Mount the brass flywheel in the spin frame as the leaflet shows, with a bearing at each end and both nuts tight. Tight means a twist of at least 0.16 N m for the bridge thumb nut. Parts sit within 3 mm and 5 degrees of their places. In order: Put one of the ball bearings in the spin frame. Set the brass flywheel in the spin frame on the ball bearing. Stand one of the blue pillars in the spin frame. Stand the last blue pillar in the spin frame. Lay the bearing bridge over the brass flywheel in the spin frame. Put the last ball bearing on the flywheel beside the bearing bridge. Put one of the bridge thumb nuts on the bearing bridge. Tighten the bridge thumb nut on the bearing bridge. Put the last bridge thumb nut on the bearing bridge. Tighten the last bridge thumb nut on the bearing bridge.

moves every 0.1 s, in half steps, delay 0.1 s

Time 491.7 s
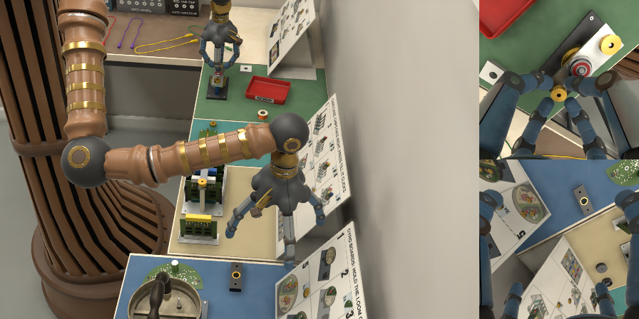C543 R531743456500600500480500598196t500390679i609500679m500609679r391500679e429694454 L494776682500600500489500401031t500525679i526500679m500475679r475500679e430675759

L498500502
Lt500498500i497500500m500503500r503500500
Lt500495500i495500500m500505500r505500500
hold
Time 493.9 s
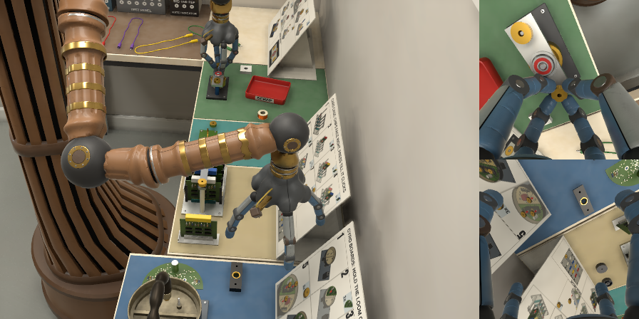C543 R531743456500600500480500598196t500390679i609500679m500609679r391500679e429694454 L494776682500600500400500495019t500520678i519499679m500481679r481500678e453646757

L498498502500602500500e557432473
L498496502500602500500
L498498502500602500500
L498498502500602500500e556440459
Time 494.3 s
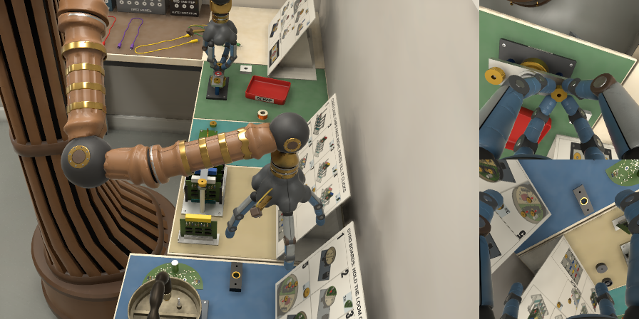C543 R531743456500600500480500598196t500390679i609500679m500609679r391500679e429694454 L494776682500600500420500560019t500520678i519499679m500481678r481499678e462636753

L498496502500602500500
L498496502500602500500
L498496502500602500500
L498498502500598500500e531468467
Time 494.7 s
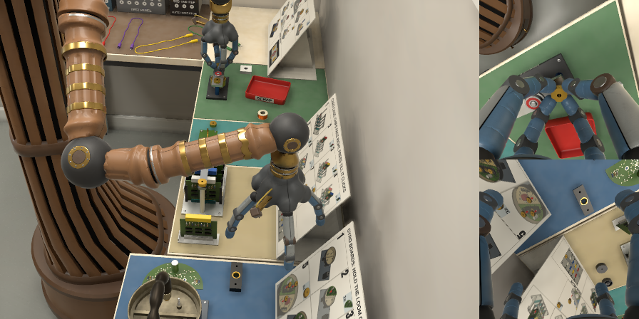C543 R532743456500600500480500598196t500390679i609500679m500609679r391500679e429694454 L494776682500600500495500600019t500519678i519499679m500481678r481499678e475622741

L498498502500594500500e513488485
L498496502500594500500e505498494
L498496502500594500500e502502496
L498498502500592498500e502498498
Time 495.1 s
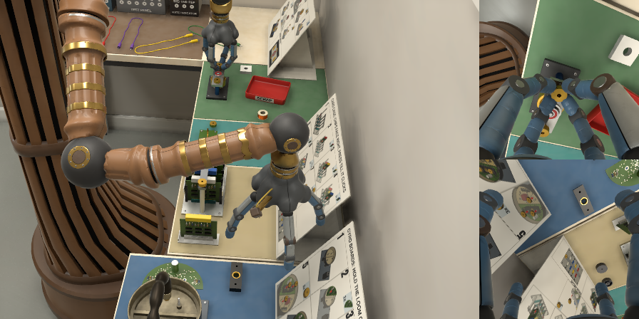C543 R531743456500600500480500598196t500390679i609500679m500609679r391500679e429694454 L494776682500600500564501577019t500519678i519499679m500481678r481499678e476620740

L498496502500592498500e502500496
L498496502500594500500e500500500
L498496502500594500500e500500500
L498498502500592500500e502500498
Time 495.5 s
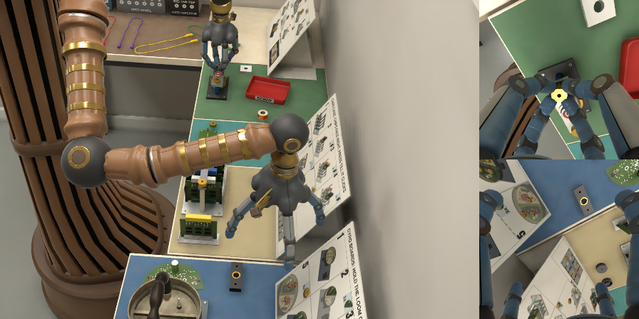C543 R531743456500600500480500598196t500390679i609500679m500609679r391500679e429694454 L494776682500600500597500525019t500519678i519499679m500481678r480499678e476620740

L498496502500592498500e502500496
L498496502500592498500t500494497i492501496m501509496r509499496e500498500
L498498502500594500500t500498499i497500499m500503499r503500499e500502500
L498496502500590500500t500501500i501500500m500499500r499500500e502500496
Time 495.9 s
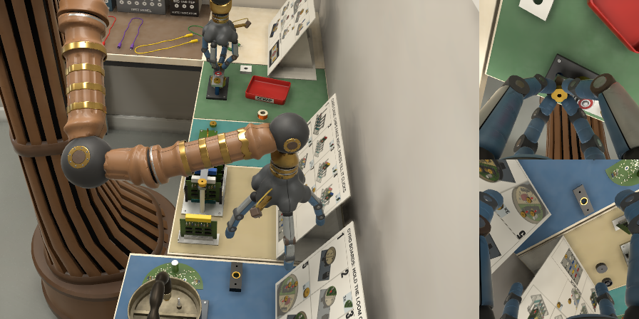C543 R531743456500600500480500598196t500390679i609500679m500609679r391500679e429694454 L494776682500600500590500456019t500519678i519499679m500481678r480499679e476620740

L498496502498560500500t500501500i501500500m500499500e502496496
L498498502498524500500t500502499i502500499m501498499r498500499
Lt500502500i503500500m500497500
Lt500502500m500498500r498500500
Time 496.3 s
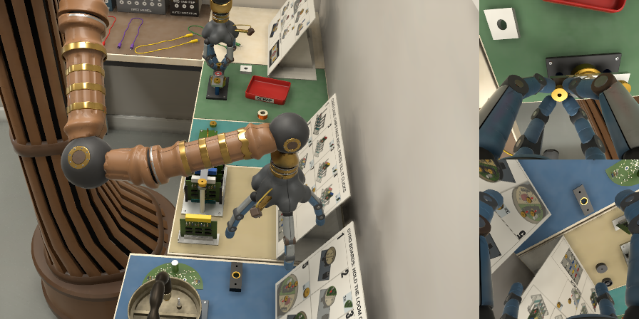C543 R531743456500600500480500598196t500390679i609500679m500609679r391500679e429694454 L494776682500600499561500421023t500522678i521499678m500479678r478500679e476620740

Lm500498500
Lt500501500i502501500
Lt500501500r499500500
L496500500
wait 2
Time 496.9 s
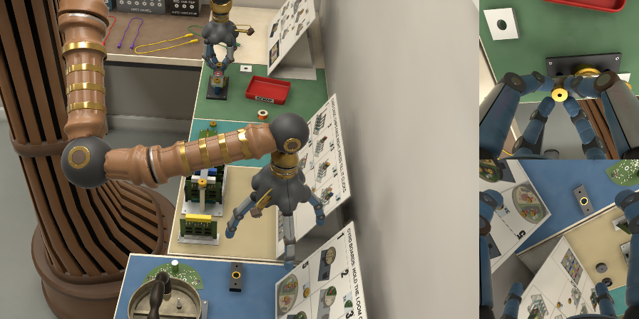C543 R531743456500600500480500598196t500390679i609500679m500609679r391500679e429694454 L494776682500600499561500421028t500524678i524500679m500477678r476500679e476620740

L498500502500454500500m500499500
L498500502500408500500
L498500504500392500500
L498500502500392500500
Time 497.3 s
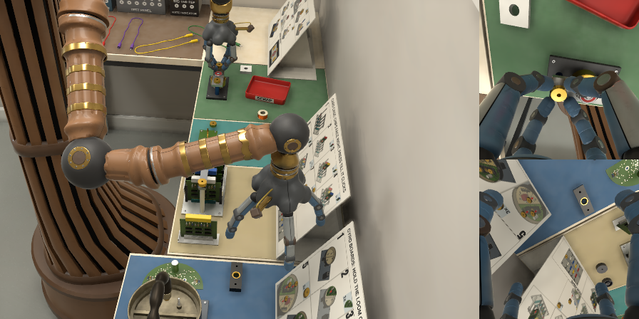C543 R532743456500600500480500598196t500390679i609500679m500609679r391500679e429694454 L494776682500600500589500455028t500524678i524500679m500476678r476500679e468628748

L498500502500392500500
L498500500500392500500
L498500500502392500500
L498500500502392500500
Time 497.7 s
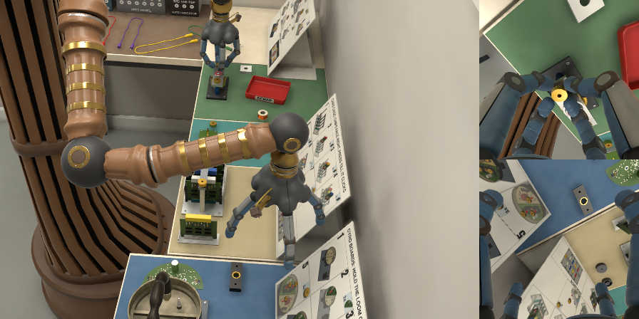C543 R531743456500600500480500598196t500390679i609500679m500609679r391500679e429694454 L494776682499600499593501537029t500524678i524500679m500476678r476500679e456643756

L498500502500392498500
L496500502500392498500
L496500502500392500500
L498500500500392500500e451568504
